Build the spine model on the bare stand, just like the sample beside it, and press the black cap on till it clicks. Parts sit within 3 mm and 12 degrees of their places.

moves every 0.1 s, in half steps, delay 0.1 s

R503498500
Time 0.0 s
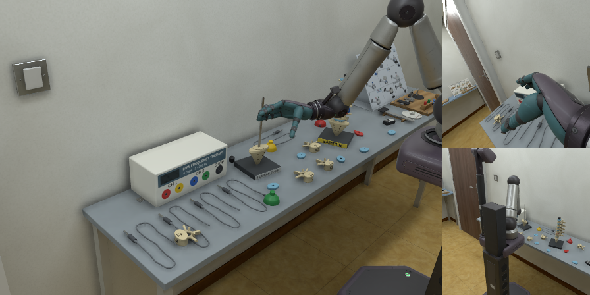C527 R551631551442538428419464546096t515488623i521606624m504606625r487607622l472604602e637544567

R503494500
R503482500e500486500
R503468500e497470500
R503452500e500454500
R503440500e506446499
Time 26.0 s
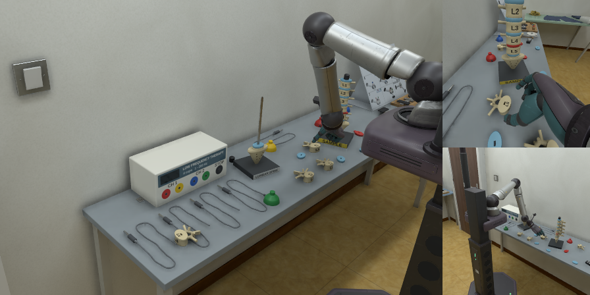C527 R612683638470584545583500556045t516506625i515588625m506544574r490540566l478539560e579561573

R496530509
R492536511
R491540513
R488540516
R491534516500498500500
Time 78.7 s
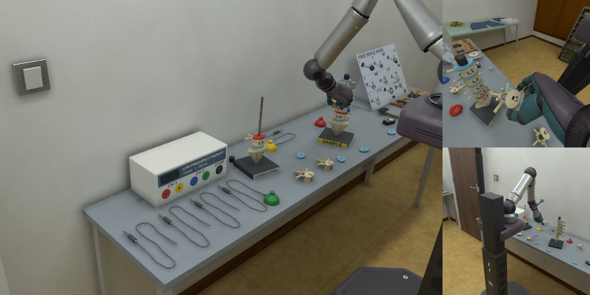C527 R622646638512583555598500479029t515517624i515576625m506545563r489543556l478542551e631529600

hold
hold
R489492487500496500500
R474486474500490500500
R454476454500482500500
R440468444502474501500
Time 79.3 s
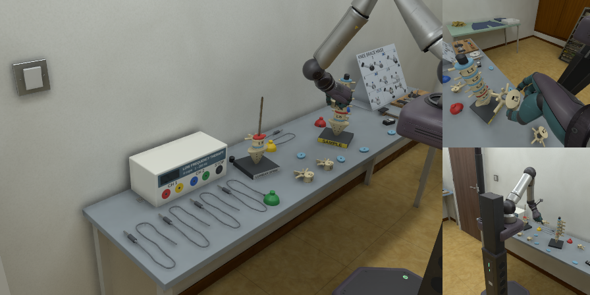C527 R620644636510583555598500481029t515517624i515576625m506545563r489543556l478542551e630528599

R425460430502470501500
R418456423502466501500
R411454418500466500500
R411454418500464500500
R411454418501464498500t500514497
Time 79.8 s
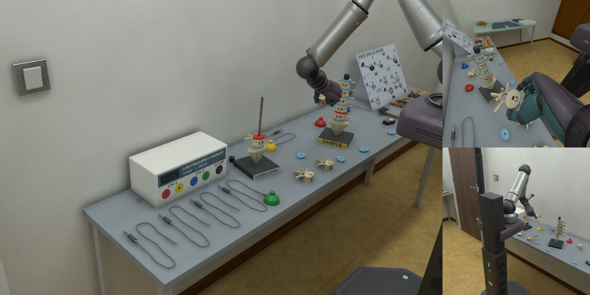C527 R605637623499582557600500502029t515517624i515576625m506545563r489543556l478542551e627524589

R411454418502464501500
R411454418502464501500
R410454420502464501500
R408454423502464501500
R407456427502464501500
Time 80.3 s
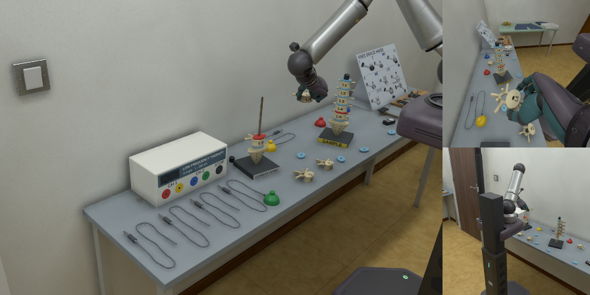C527 R583627604483582554596500530029t514517624i515576625m506545563r489543556l478542551e624522578

R410462440502468501500
R419468456502472501500
R434480482499480502500
R453488500499488502500
R476494510
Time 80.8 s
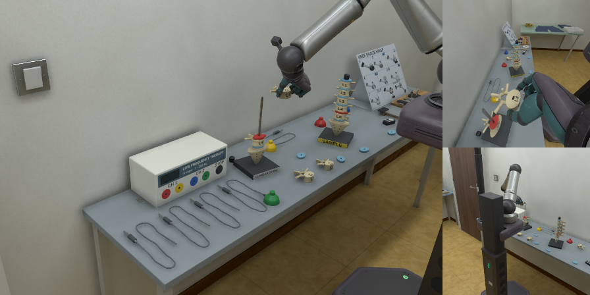C527 R560618589469582549584500553029t514517624i515576625m506545563r489543556l478542551e619524571

R493498507502498501500
hold
hold
hold
hold
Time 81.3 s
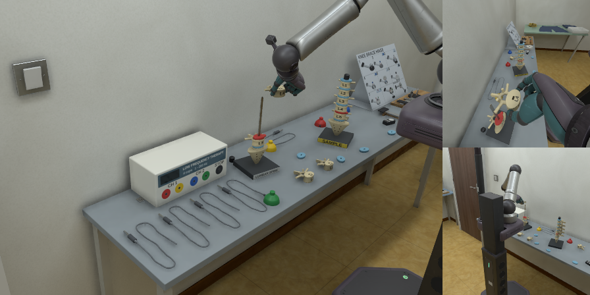C527 R557618591468581548583500556029t514517624i515576625m506545563r489543556l478542551e618525571

hold
R504498501
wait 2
R489500515t502514498
R473502527
R457506543500502500500
R451508546500504500500
R454510543
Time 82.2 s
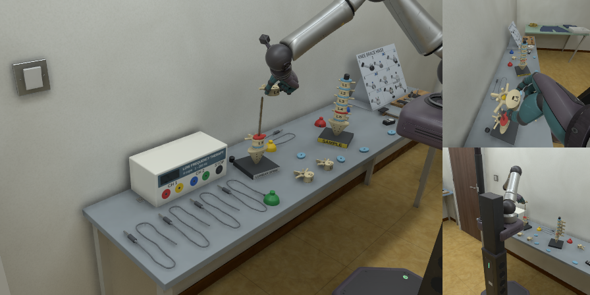C527 R552618595468582548583500555029t515517624i515576625m506545563r489543556l478542551e616528573

R463510535500502500500
R476510522
R489510512
R498510506
R502508501
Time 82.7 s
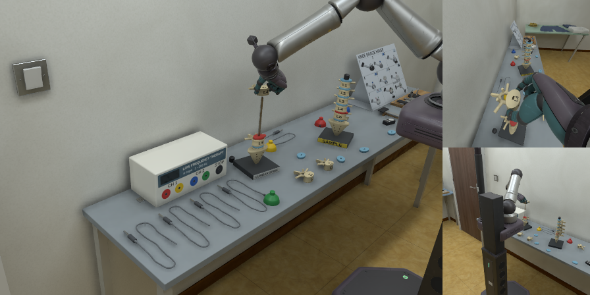C527 R544621602469582549584500554029t515517624i515576625m506545563r489543556l478542551e612535575

R503508500
R503510500
R503510500
R504510501
R503506500
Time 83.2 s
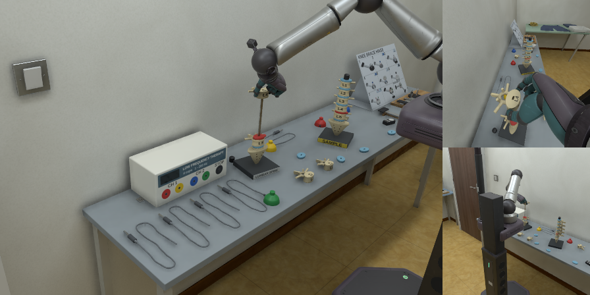C527 R544624602469582549584500554029t515517624i515576625m506545563r489543556l478542551e611537575

hold
hold
R504498501
hold
R504498501
